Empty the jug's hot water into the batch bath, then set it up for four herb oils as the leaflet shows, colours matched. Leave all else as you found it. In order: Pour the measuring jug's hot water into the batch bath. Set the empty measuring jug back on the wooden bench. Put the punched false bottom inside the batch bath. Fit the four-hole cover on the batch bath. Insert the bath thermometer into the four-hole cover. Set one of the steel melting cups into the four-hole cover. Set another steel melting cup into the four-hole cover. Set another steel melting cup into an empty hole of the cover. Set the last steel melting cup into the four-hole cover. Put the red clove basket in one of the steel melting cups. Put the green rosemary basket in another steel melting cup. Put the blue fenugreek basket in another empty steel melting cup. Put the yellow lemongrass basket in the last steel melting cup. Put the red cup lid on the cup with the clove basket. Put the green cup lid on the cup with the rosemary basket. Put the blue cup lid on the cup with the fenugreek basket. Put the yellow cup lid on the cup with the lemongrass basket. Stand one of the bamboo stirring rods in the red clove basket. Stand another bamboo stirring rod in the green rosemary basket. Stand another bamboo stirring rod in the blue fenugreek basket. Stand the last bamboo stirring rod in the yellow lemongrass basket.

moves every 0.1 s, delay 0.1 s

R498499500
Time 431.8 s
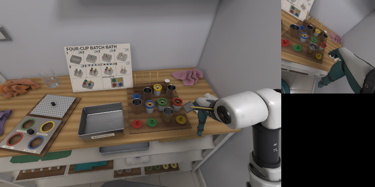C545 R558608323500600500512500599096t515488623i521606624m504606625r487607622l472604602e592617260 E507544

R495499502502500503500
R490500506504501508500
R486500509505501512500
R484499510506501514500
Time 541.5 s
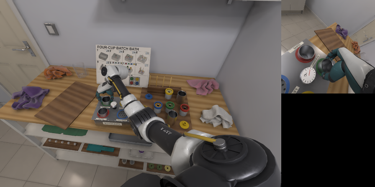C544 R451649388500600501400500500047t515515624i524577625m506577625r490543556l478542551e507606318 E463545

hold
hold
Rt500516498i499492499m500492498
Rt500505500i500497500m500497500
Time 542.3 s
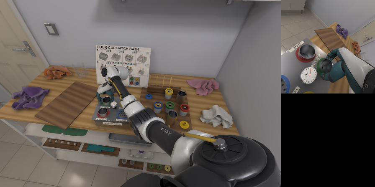C544 R451650388500600501400500500052t515512624i524579625m506579625r490543556l478542551e507606318 E463545

Rt500494500i500507500m500508500r500499503l501497503
Rr500498507l500499504
Rr500500504l500499503
Rr500499503
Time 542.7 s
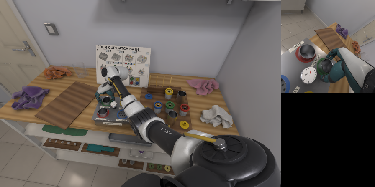C544 R451650388500600501400500500066t515506624i524587625m506587625r490541560l479539554e507606318 E463545

R500496499r500500502l500500502
R500488499r500500502l500500502
R500477499i500501500r500500502
R500467498r500500502l501500502
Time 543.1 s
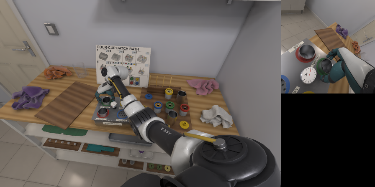C544 R451648388500600501400500500067t515506624i524587625m506588625r490541564l478539557e507606318 E463545

R500462498m500501500
R500465498r500499501l501500502
R500472499l500500501
R500485499
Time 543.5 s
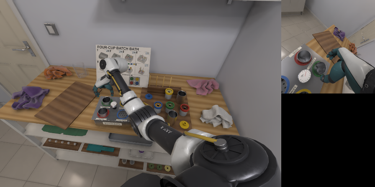C544 R451636388500600502400500500067t515506624i524588625m506588625r490541566l479539559e507604320 E463545

R500493499
hold
hold
hold
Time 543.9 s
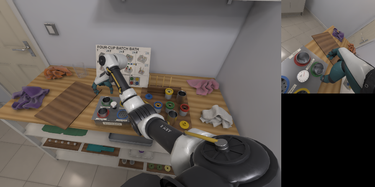C544 R451632388500600501400500500068t515506624i524588625m506588625r490540566l479539559e507603320 E463545

B498503500
B490510500
R499498497 B481520501
B472528501
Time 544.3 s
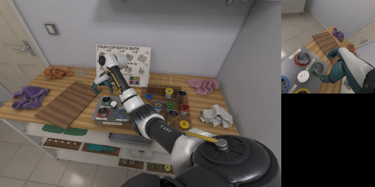C545 R451633387500600501400500500068t515506624i524588625m506588625r490540566l479539559e506603318 E463545

B468533501
B467534501
B472529501
B480521500
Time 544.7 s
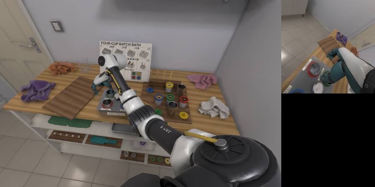C544 R451631387500600502400500500068t515506624i524588625m506588625r490540566l479539559e507604320 E463545

B490511500
hold
hold
hold
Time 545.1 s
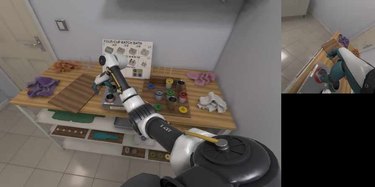C544 R451632389500600502400500500068t515506624i524588625m506588625r490540566l479539559e507603323 E463545

hold
hold
hold
hold
